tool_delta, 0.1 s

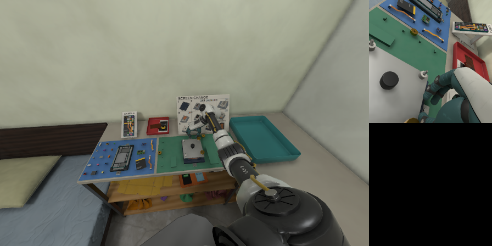R 69 628 586, 0 100 0, -100 0 5, 21, tips 18 33 123, 24 69 126, 6 69 125, -10 40 66, -22 39 59. Base. Head -32 40. Camera 695, 0 66 76, 100 -1 0

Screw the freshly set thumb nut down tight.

R507479501500500496506t495493501i500500500m500500500r500500500l500500500 E501500
